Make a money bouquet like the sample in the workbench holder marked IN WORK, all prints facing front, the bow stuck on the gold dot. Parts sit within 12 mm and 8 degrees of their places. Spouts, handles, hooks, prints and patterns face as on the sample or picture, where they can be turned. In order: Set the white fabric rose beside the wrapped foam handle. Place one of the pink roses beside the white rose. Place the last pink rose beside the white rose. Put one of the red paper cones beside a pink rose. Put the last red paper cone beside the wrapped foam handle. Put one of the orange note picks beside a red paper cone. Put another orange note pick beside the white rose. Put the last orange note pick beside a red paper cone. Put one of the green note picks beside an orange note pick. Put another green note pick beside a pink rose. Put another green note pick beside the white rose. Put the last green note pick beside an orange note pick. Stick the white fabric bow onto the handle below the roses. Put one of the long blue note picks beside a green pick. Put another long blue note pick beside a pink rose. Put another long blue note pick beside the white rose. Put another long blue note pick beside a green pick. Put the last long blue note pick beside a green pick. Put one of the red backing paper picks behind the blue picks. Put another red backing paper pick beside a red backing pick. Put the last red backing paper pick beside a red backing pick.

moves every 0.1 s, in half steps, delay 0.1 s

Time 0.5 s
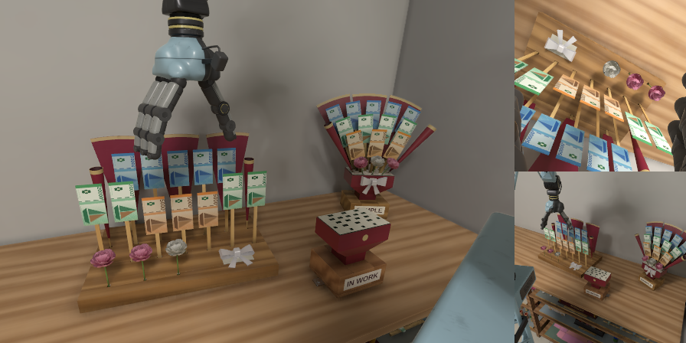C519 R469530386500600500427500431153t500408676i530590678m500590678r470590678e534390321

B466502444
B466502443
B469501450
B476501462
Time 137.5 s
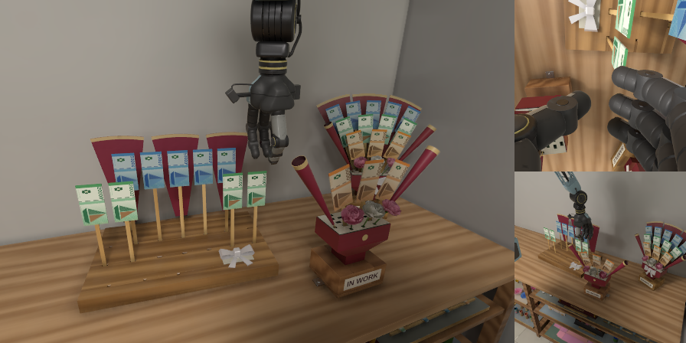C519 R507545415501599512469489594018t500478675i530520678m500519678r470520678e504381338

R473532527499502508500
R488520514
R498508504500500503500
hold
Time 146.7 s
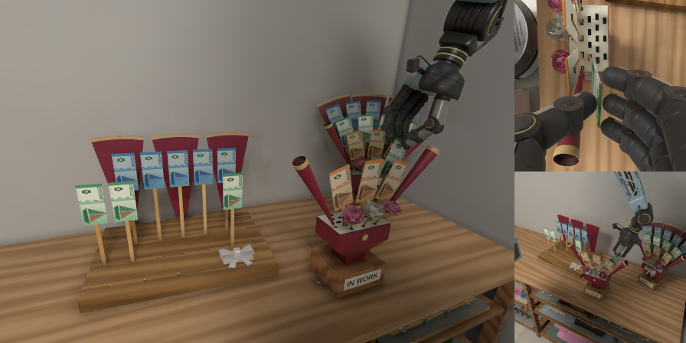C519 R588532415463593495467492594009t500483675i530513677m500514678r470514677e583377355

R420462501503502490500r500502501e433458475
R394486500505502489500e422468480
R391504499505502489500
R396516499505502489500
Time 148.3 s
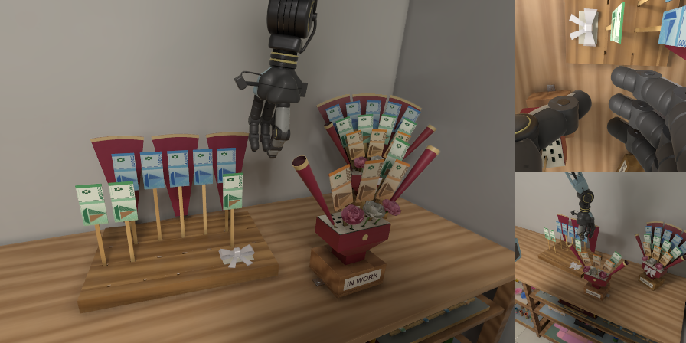C519 R506542415490599507470490595018t500479676i530519678m500519678r470520678e514379343

R422532502504502492500e417546473
R444528501e436538479
R463522500502500496500e463528490
R486512500e485514496
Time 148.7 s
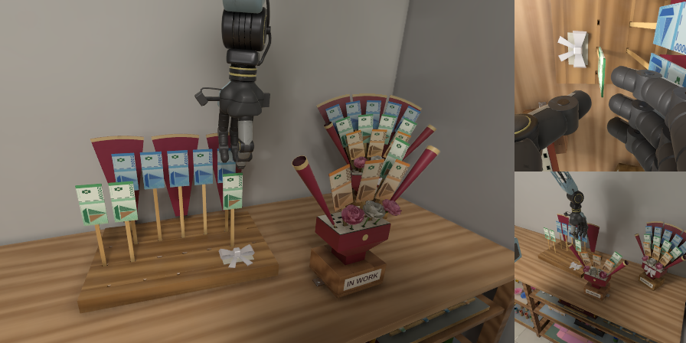C519 R488549415495599509470490595018t500479676i530519678m500519678r470520678e497389338

hold
hold
hold
R500514503
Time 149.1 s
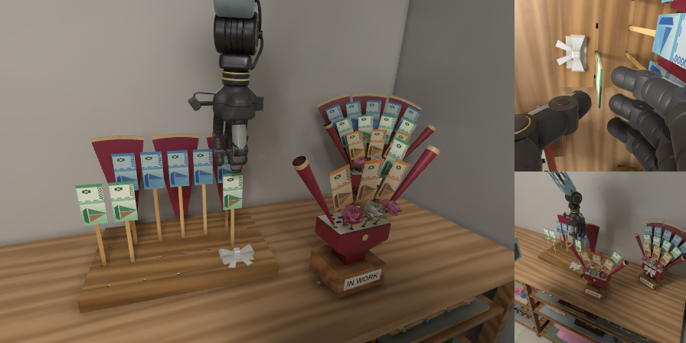C519 R486550415496599510470490595018t500479676i530519678m500519678r470520678e495390337

R498528504
R498536504
R498536504t500502500i500499500m500499500r500499500
R497532502502500499500t500505500i500495500m500495500r500495500
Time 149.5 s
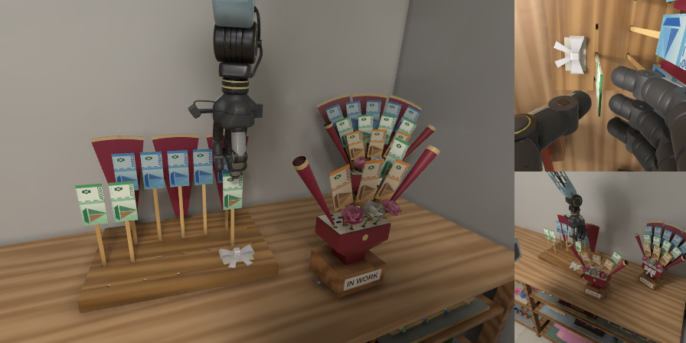C519 R486555416496599510470490595018t500479676i530519678m500519678r470520678e495394339

R497526500t500505500
R497514500t500505500i500495500m500495500r500495500
Rt500505500i500495500m500495500r500495500
Rt500505500i500495500m500495500r500495500
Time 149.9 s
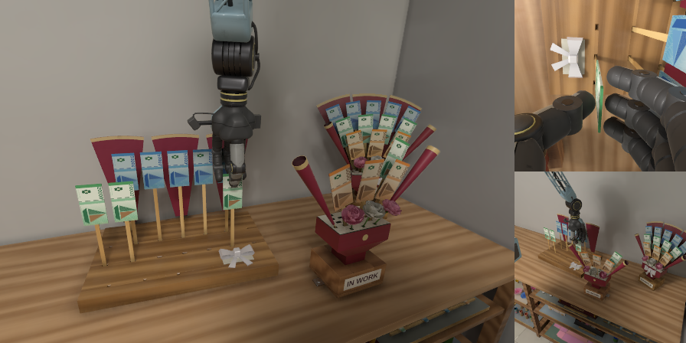C519 R486561416497599510470489595008t500483676i530514678m500515678r470515678e494399341

Rt500505500i500495500m500495500r500495500
R500500500t500505500i500495500m500495500r500495500
R501496502t500503498i500499499m500498499r500499499
R500478503t500508496i500497498m500496498r500497498
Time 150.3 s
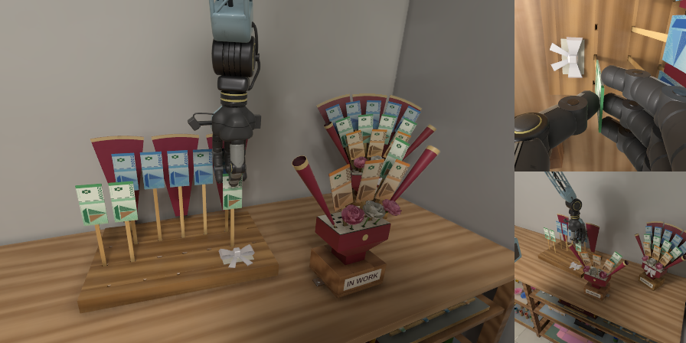C519 R486561416497599510470489595000t500488676i530510678m500510678r470510678e494399341

R498458504t500514493i500495497m500493496r500495497
R500446503t500514493i500494497r500494497
R500448500i500494498m500492497r500494498
R502470499
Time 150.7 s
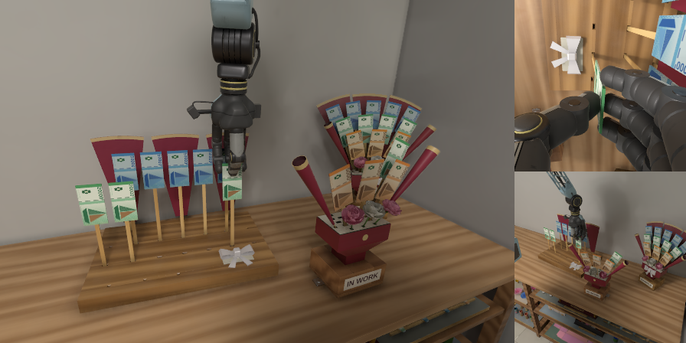C519 R485555417497599511470489595000t500490675i530508677m500510678r470509677e494393339

hold
R501500502
hold
hold
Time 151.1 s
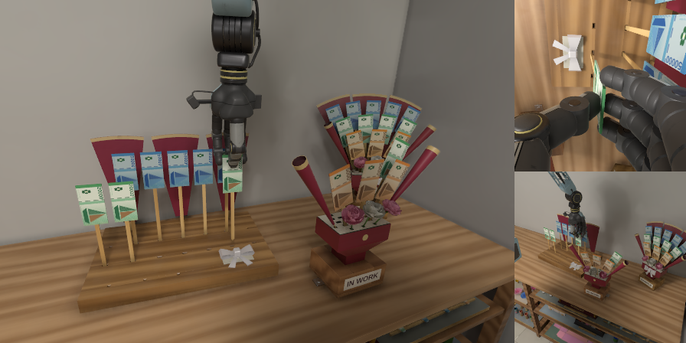C519 R485549417497599510470489595000t500490675i530508677m500510678r470508677e495391337

hold
R514486500e508486497
R533470498500500503500e522470499
R563456499498498504500
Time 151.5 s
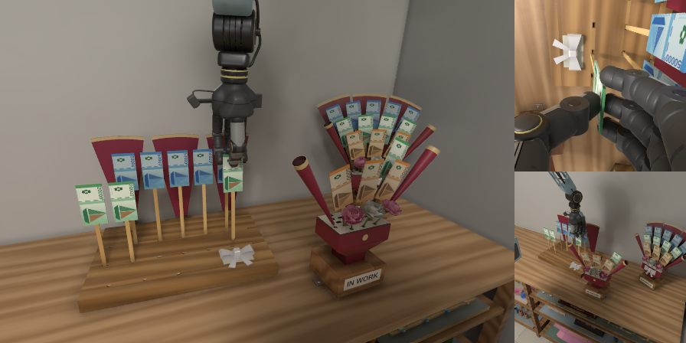C519 R487548417497599510470489595000t500490675i530508677m500510678r470508677e495390337

R588452499498496504500
R599452501498496504500
R603456500495496503500
R602458498495496503500
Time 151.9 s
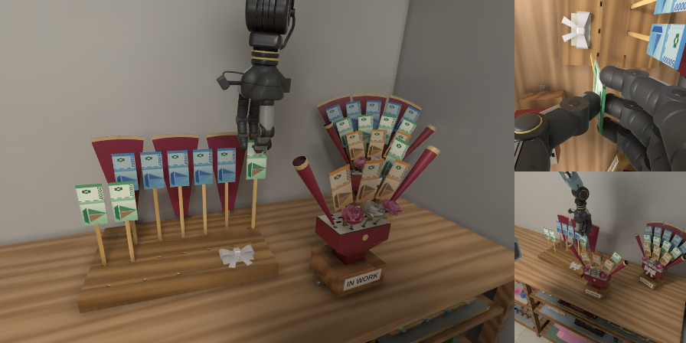C519 R504538417494599510468489594000t500490675i530508677m500510678r470508677e509378339

R603460500496498505500
R606460500496498505500m500491496e573466506
R605462499495496503500e570472504
R603466495495496503500e571472503
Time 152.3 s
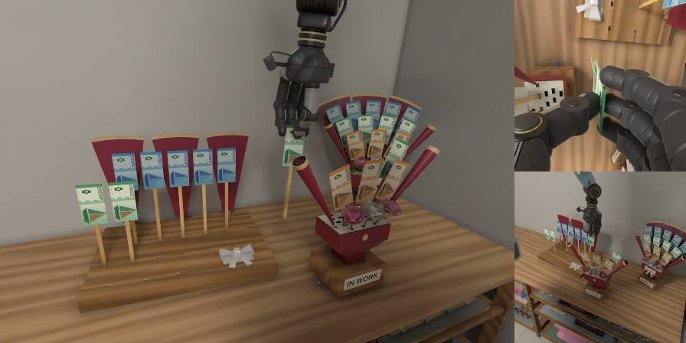C519 R527529417490599507466490594000t500490675i530508677m500510678r470508677e526369341

R605466496497496502500
R609468494498496504500
R605472489496496505500t500510495i500496498r500496498
R596480483t500512495i500495498m500490496r500495498
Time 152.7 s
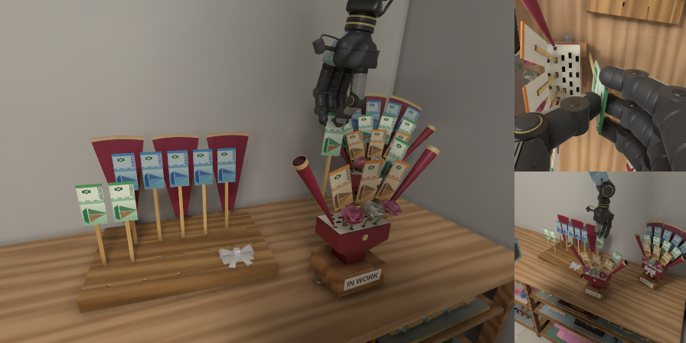C519 R550522416487599505463491593000t500490675i530508677m500510678r470508677e543363342

R585492478497498502500
R557504474t500507497i500497499m500492497r500497499
R534510476498498501500
R514508485
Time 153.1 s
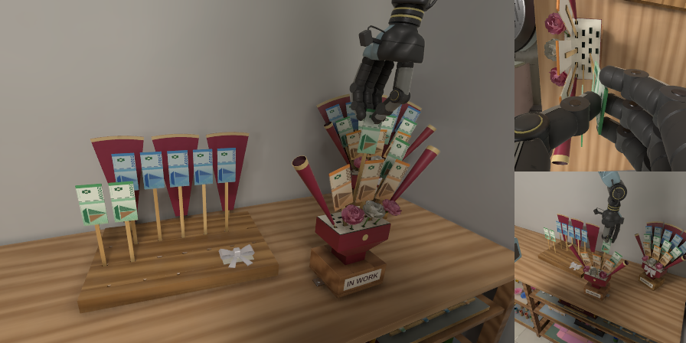C519 R568520411485599502462492592000t500490675i530508677m500510678r470508677e555360342

Rt500508497r500497499
hold
hold
R502502499
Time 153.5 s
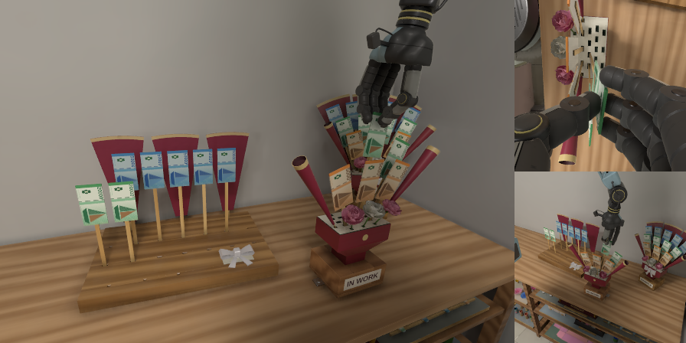C519 R569521409485599502461492592000t500490675i530508677m500510678r470508678e557360342

R504506499
R506508501e495508506
R503508500e495508506
R499510498
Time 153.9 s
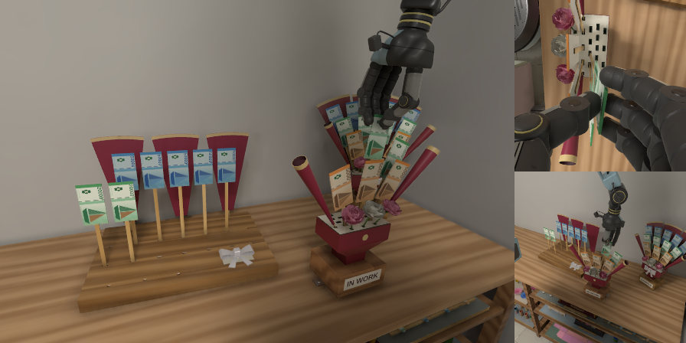C519 R570522409485599502461492592000t500490675i530508677m500510678r470508678e557361343

R499510498
R499510498500498500500
R498510497502496499500
R497514495503496500500t500510496i500496498m500490496r500496498
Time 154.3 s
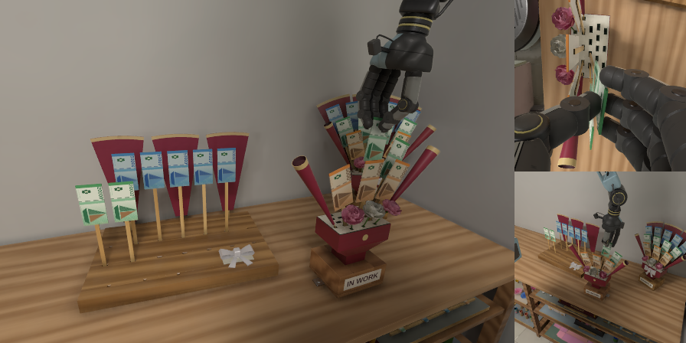C519 R570524409485599502460492591000t500490675i530508677m500510678r470508678e557362343

R497516495503494500500t500511495i500495498r500495498
R498516494503494500500m500489495
R497514495t500511495r500495498
R497514495500496500500
